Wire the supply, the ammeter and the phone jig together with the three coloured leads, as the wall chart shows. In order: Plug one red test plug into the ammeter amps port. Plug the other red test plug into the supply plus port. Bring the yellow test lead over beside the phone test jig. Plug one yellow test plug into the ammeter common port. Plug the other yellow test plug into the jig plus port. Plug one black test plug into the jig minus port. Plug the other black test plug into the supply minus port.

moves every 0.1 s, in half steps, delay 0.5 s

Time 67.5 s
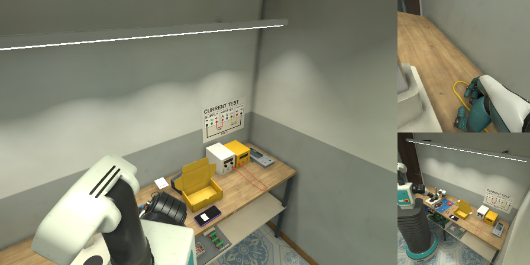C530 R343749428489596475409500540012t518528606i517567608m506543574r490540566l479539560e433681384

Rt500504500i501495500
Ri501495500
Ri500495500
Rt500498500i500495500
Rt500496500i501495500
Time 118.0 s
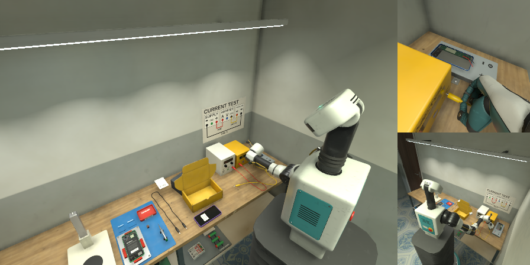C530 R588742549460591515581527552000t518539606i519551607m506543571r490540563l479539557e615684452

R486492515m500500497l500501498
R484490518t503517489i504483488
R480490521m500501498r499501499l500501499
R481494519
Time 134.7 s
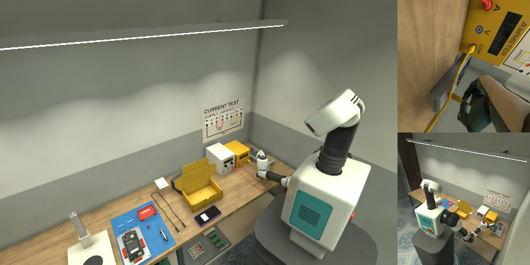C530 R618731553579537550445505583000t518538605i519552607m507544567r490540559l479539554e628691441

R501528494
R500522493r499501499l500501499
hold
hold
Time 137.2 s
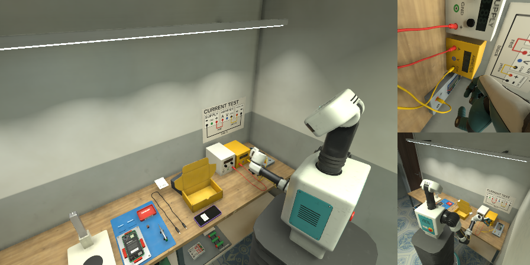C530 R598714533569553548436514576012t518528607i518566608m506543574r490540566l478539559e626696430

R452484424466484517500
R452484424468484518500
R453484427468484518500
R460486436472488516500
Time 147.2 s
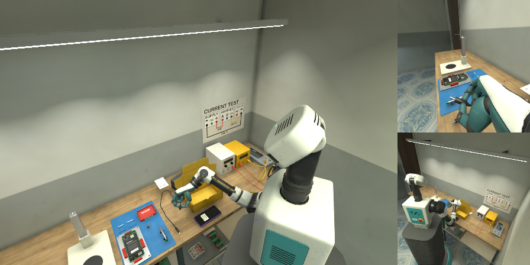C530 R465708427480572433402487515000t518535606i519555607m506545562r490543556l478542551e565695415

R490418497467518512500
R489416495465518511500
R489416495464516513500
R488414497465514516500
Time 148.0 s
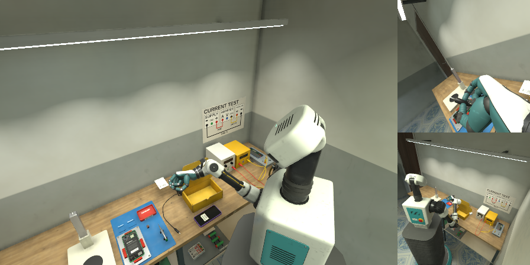C530 R461677426452536420413489547000t518535606i519555608m506545562r490543556l478542551e572694419

R490402494466506517500
R490398494469504516500
R492396493472502516500
R494394491475502515500
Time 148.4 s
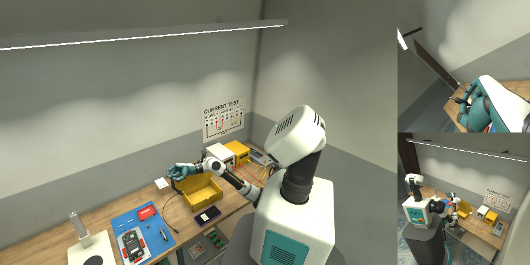C530 R458657426442508419418494558000t518535606i519555608m506545562r490543556l478542551e570694419

R494394491477502514500
R494390491480502514500
R496386491482502515500
R501382491483504513500
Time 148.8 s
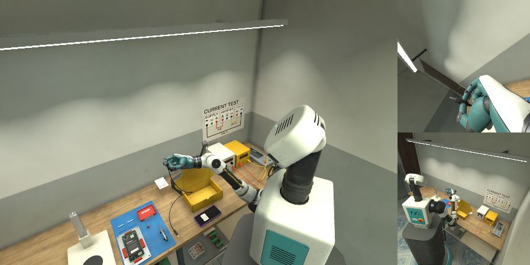C530 R456639426439486422421498561000t518535606i519555608m506545562r490543556l478542551e564694417

R504382493487504511500
R508382495490508508500
R512382500493510508500
R517384503496514507500
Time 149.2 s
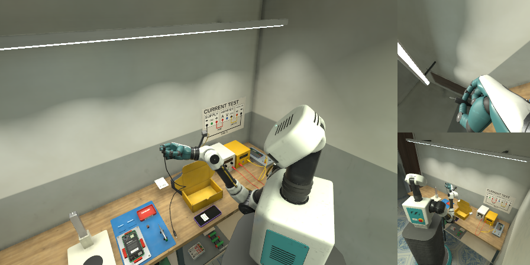C530 R455615425441466427422501562000t518535606i519555608m506545562r490543556l478542551e547691413

R522388506497518505500
R527394509497522505500
R531402514498522503500
R535406516501524503500i502492495
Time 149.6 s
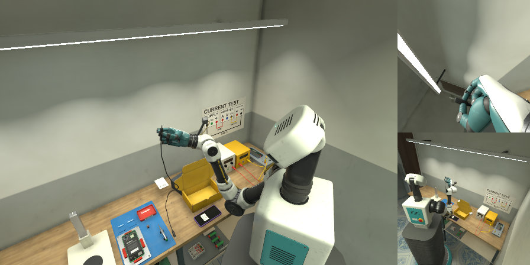C530 R456592424441455433424501565000t518535606i519555608m506545562r490543556l478542551e530683412

R539414521502528501500i501493496
R544422524500532500500
R549426527500534500500i501492495
R551434528500536500500t501510494i502490494
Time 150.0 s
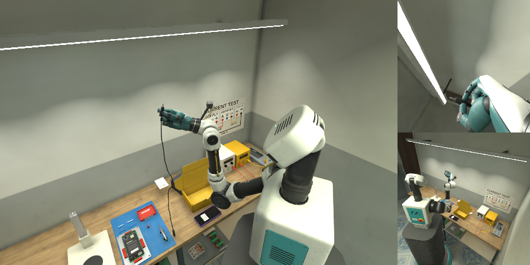C530 R460570427435452441433500574000t518535606i519555608m506545562r490543556l478542551e516670414

R551442531500536500500t501512493i502488493
R547454531500532500500t501514492i502487492
R542460528499530502500t501516491i503485490
R537468525499526502500t502517490i502484489
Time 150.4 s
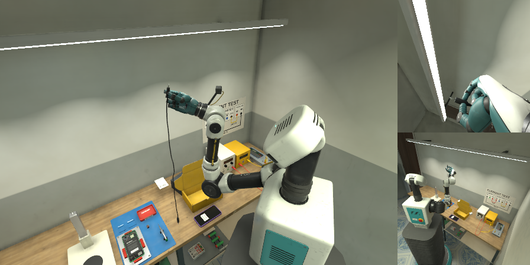C530 R467554433425452455449499586000t518535606i519555608m506545562r490543556l478542551e508656417

R532474520500522500500t502516491i502485490
R531480519500520500500t501514492i503486491
R531484519500520500500t500510495i502490494r500501499
R532488517500520500500t500507497i502493496
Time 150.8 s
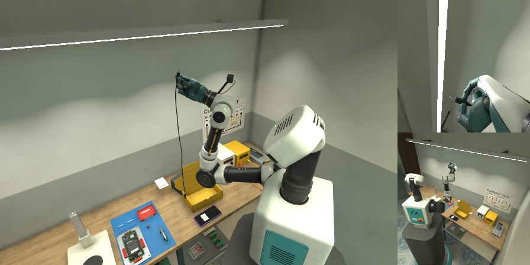C530 R476544441417452473469499595000t518535606i521555608m506545562r490543556l478542551e504645420

R527492514500516500500
R519494507500512500500t500507496
R512496503500508500500
R505496499
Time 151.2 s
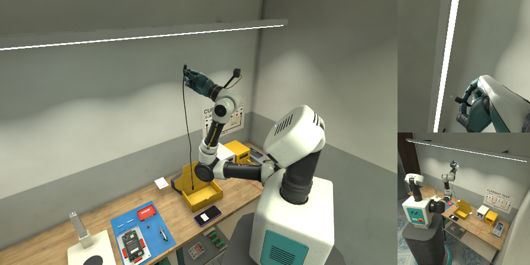C530 R483540446414451486484499599000t518535606i519555608m506545562r490543556l478542551e503640422

hold
hold
hold
hold
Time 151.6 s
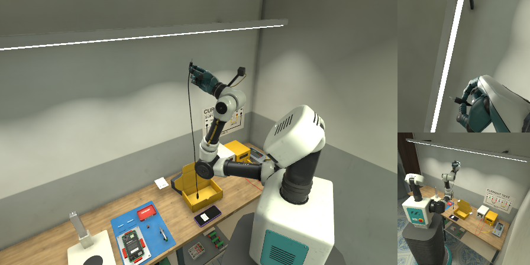C530 R487539450413452494494499600000t518535606i520555608m506545562r490544555l478542551e503639423

R501496494
R502496492
hold
hold
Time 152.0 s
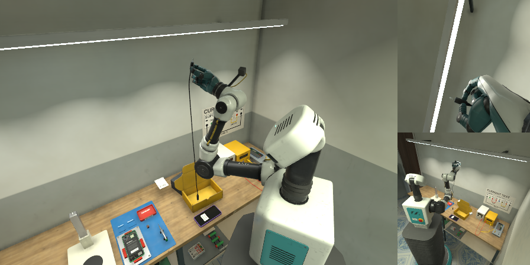C530 R488539450413452496495499600000t518535606i520555608m506545562r490544555l478542551e503638423

hold
hold
hold
hold
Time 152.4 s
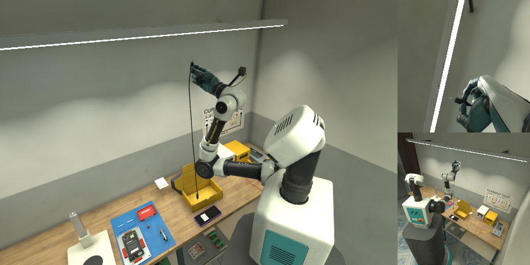C530 R488539450413452496495500600000t518535606i520555608m506545562r490544555l478542551e503638422

hold
hold
hold
hold
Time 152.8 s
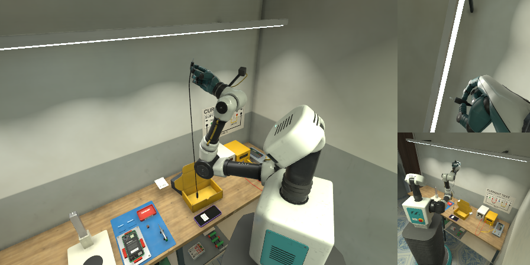C530 R488539450413452496495500600000t518535606i520555608m506545562r490544555l478542551e503638423

hold
hold
hold
hold
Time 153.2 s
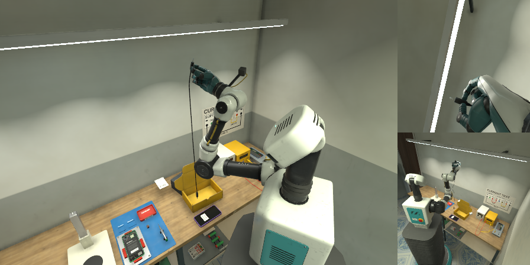C530 R488539450413452496495499600000t518535606i520555608m506545562r490544555l478542551e503638423

hold
hold
hold
hold
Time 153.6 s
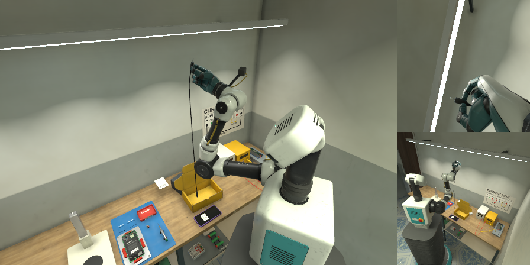C530 R488539450413452496495500600000t518535606i520555608m506545562r490544555l478542551e503638423

hold
Rt502508496r500500501
hold
hold
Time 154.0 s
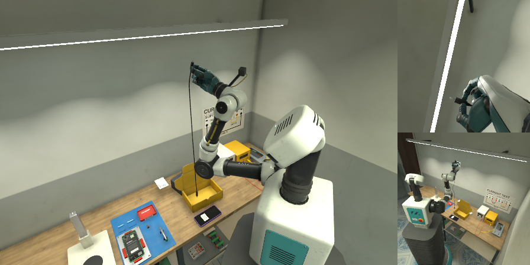C530 R488539450413452496495500600000t518535606i520555608m506545562r490544555l478542551e503638423

B499497500
B496491498
B493483497
B489475495
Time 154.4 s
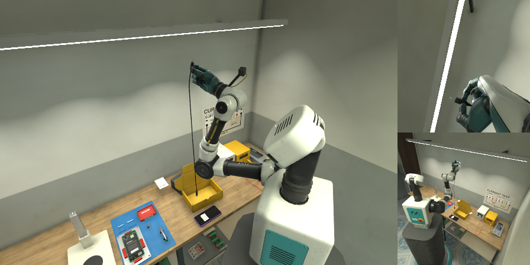C530 R488539450413452496495500600000t519535606i520555608m506545562r490543556l478542551e503638423

R512496503 B487468494
B484463493
B483460492
B482457491
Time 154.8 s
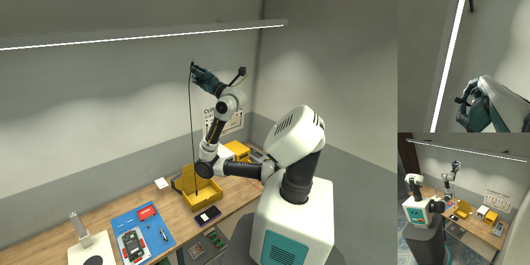C530 R489539451412452496496499600000t519535606i520555608m506545562r490543556l478542551e507638425

B482457491
B482458492
B483460492
R499496490500500500500 B484464493
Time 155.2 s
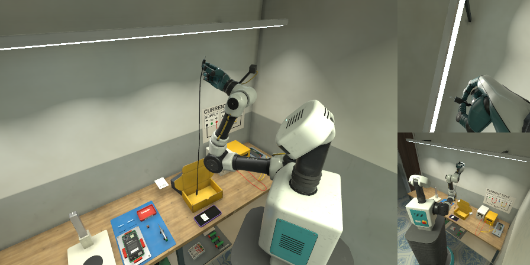C530 R504539462413452497497500600000t519535606i520555608m506545562r490543556l478542551e520638436

R500496493 B487469494
B490476495
R494496491 B493483496
hold
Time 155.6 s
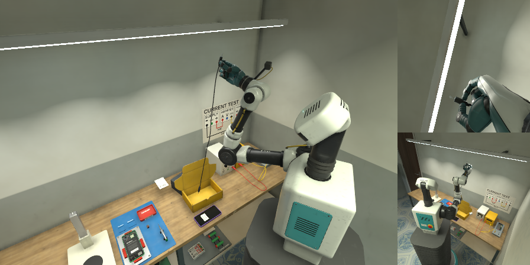C530 R521539475412452500500500600000t519535606i520555608m506545562r490543556l478542551e537638447

hold
hold
hold
hold
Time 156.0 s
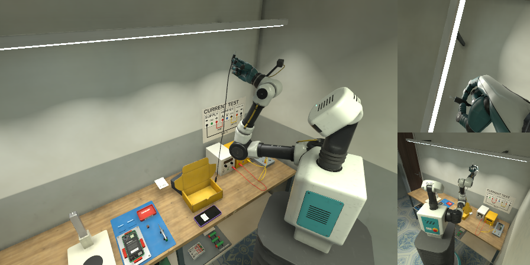C530 R534539483413452501502500600000t519535606i520555608m506545562r490543556l478542551e547638454

hold
hold
hold
hold
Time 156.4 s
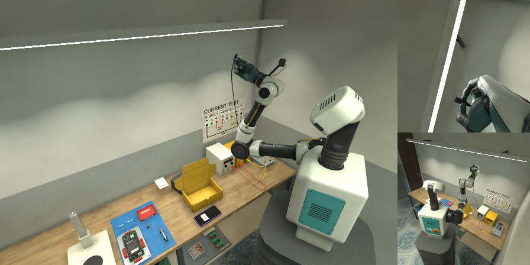C530 R534539483412452501502500600000t519535606i520555608m506545562r490543556l478542551e547638454

hold
hold
hold
hold
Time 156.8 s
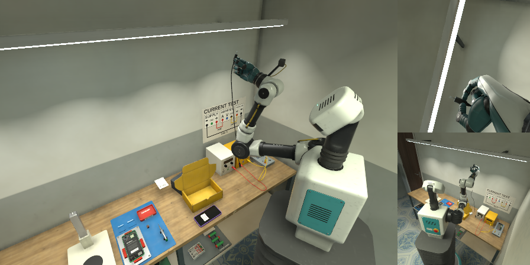C530 R535539484412452501502500600000t519535606i520555608m506545562r490543556l478542551e548638455

hold
hold
hold
hold
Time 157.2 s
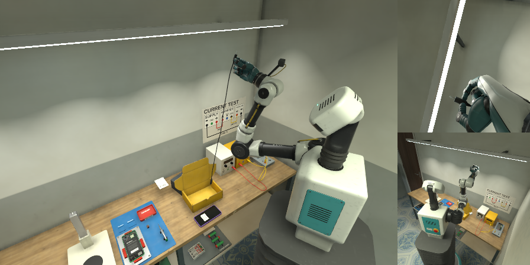C530 R534539483412452501502500600000t519535606i520555608m506545562r490543556l478542551e548638455

hold
hold
hold
hold
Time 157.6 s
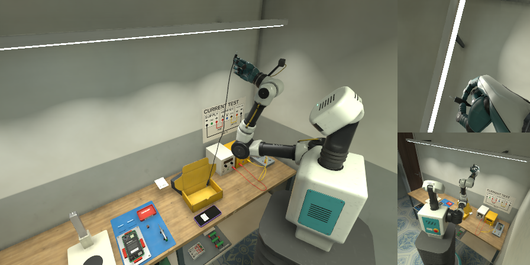C530 R535539484412452501502500600000t519535606i520555608m506545562r490543556l478542551e548638455

hold
hold
hold
hold
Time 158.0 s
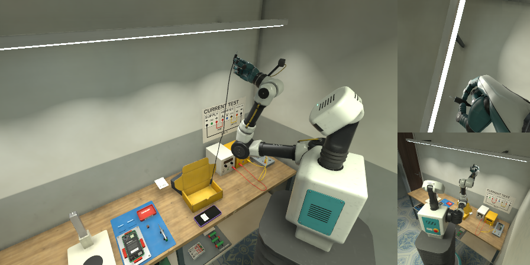C530 R535539484412452501502500600000t519535606i520555608m506545562r490543556l478542551e548638455

hold
hold
hold
hold
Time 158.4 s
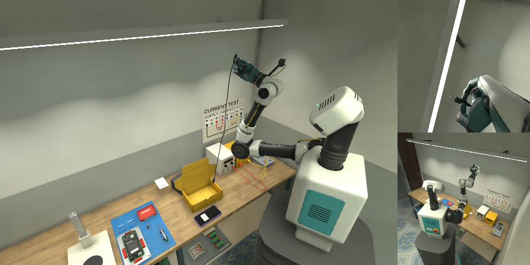C530 R535539484412452501502500600000t519535606i520555608m506545562r490543556l478542551e548638455

hold
hold
hold
hold
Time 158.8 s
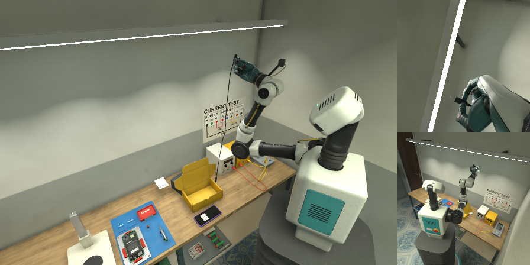C530 R535539484412452501502500600000t519535606i520555608m506545562r490543556l478542551e548638455

hold
hold
hold
hold
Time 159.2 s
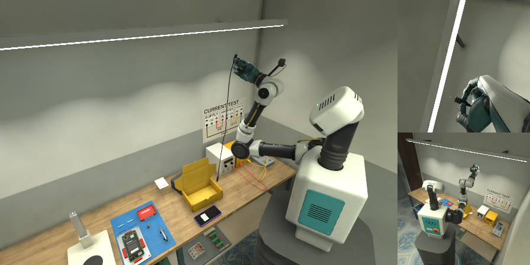C530 R535539484412452501502500600000t519535606i520555608m506545562r490543556l478542551e548638455

hold
hold
hold
hold
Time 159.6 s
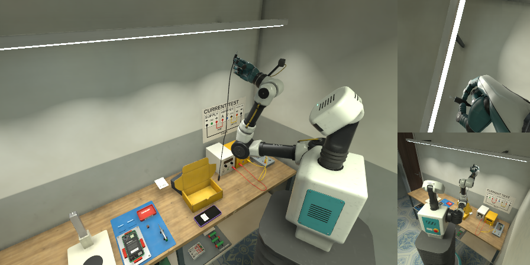C530 R535539484412452501502500600000t519535606i520555608m506545562r490543556l478542551e548638455

hold
hold
hold
hold
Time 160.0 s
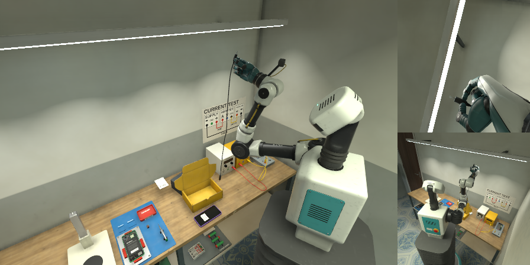C530 R535539484412452501502500600000t519535606i520555608m506545562r490543556l478542551e548638455

hold
hold
hold
hold
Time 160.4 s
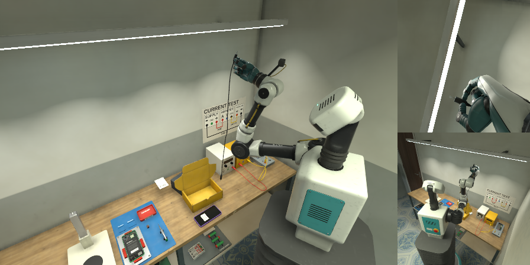C530 R535539484412452501502500600000t519535606i520555608m506545562r490543556l478542551e548638455

hold
hold
hold
hold
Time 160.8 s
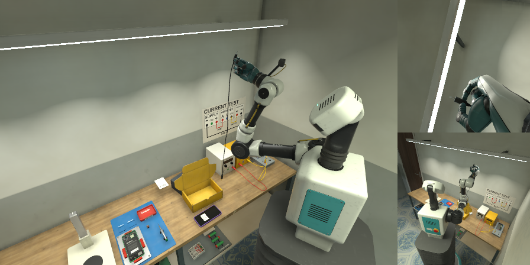C530 R535539484412452501502500600000t519535606i520555608m506545562r490543556l478542551e548638455

hold
hold
hold
hold
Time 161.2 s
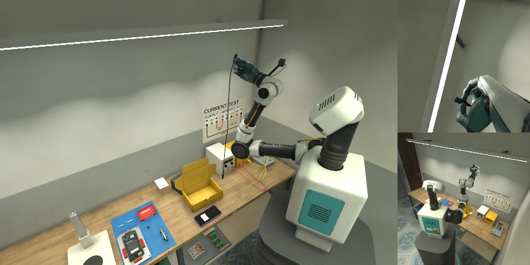C530 R535539484412452501502500600000t519535606i520555608m506545562r490543556l478542551e548638455

hold
hold
hold
hold
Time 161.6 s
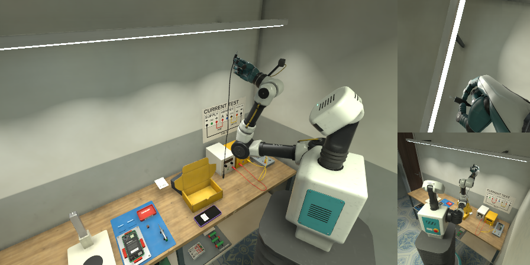C530 R535539484412452501502500600000t519535606i520555608m506545562r490543556l478542551e548638455

hold
hold
hold
hold
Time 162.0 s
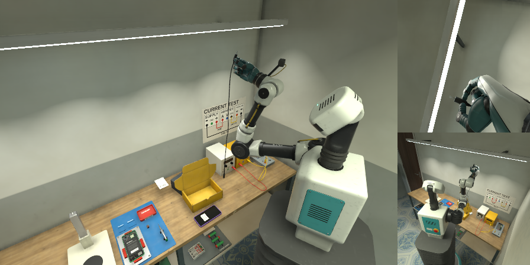C530 R535539484412452501502500600000t519535606i520555608m506545562r490543556l478542551e548638455

hold
hold
hold
hold
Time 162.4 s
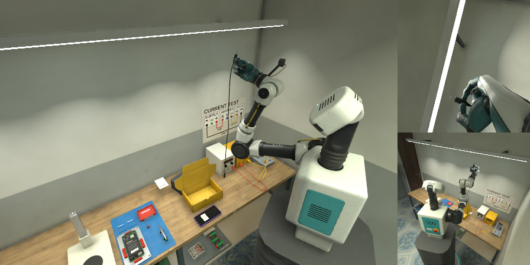C530 R535539484412452501502500600000t519535606i520555608m506545562r490543556l478542551e548638455

hold
hold
hold
hold
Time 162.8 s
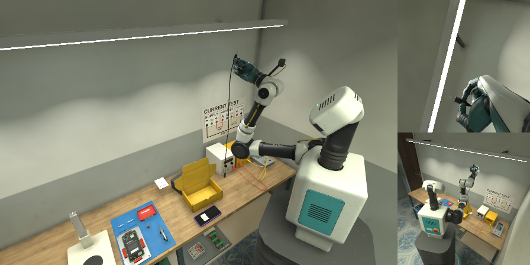C530 R535539484412452501502500600000t519535606i520555608m506545562r490543556l478542551e548638455

hold
hold
hold
hold
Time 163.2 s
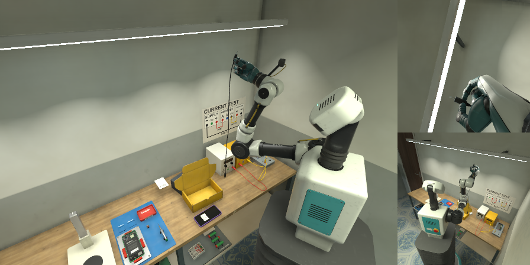C530 R535539484412452501502500600000t519535606i520555608m506545562r490543556l478542551e548638455

hold
hold
R504500498501502503500
R508506502500504507500
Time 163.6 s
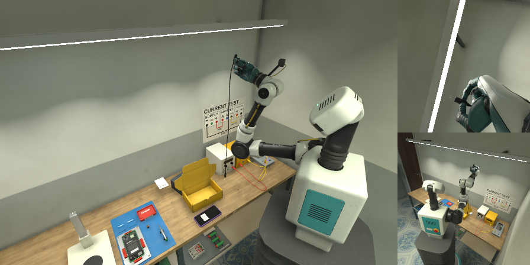C530 R535539484412452501502500600000t519535606i520555608m506545562r490543556l478542551e548638455

R514516511498508515500
R522524518496512521500
R529542525498520527500
R534558528498524529500
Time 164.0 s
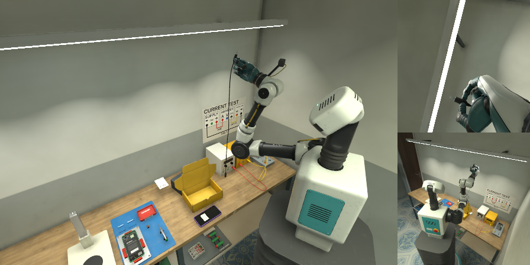C530 R535539484413451502502500600000t519535606i520555608m506545562r490543556l478542551e548638455

R539578528502530527500i500492495
R538590526504532524500t501510495i500490494
R534598518504532512500t502512493i501489492
R529598513504532505500t502514492i503488492
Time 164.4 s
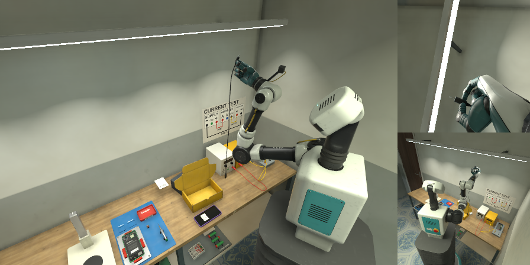C530 R539544488420441510510502599000t519535606i520555608m506545562r490543556l478542551e551649453

R527592509501532498500t501516491i503486490
R526592511497532493500t501517490i503484489
R531590514493534489500
R536588517491536488500t502519490i504483489
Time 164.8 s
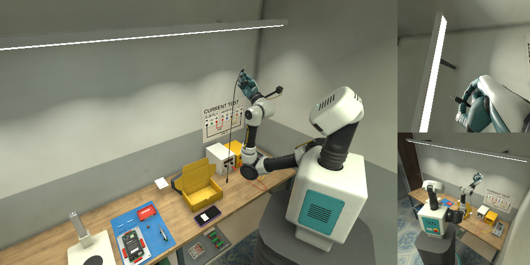C530 R547561495433430524530503595000t520535606i519555607m506545562r490543556l478542551e564673447

R541582520488538488500
R541576520487540490500
R541568520490540489500
R540566522491540488500t501518488i504482487
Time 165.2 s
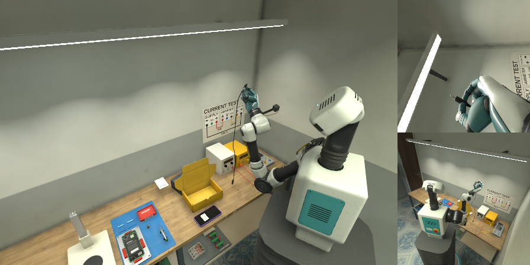C530 R552580498437433539550503586000t520535606i519555608m506545562r490543556l478542551e583688444

R542562523489538487500
R539560524490538485500
R538560523490538482500
R538560523491538480500
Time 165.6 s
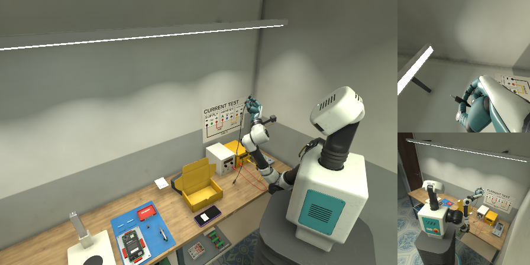C530 R561597504445441559571504570000t520536606i519555608m506545562r490543556l478542551e601694444

R536556522491536480500
R534554521489534479500
R534554521488534477500
R535552519490532475500
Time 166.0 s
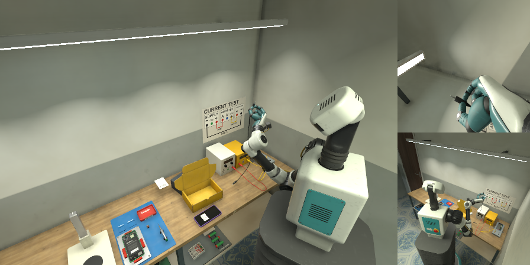C530 R570610509457451576587499549000t520536606i519555608m506545562r490543556l478542551e616694447

R535550519489530472500
R534550518489530472500
R532548517487528471500
R533546515487526471500
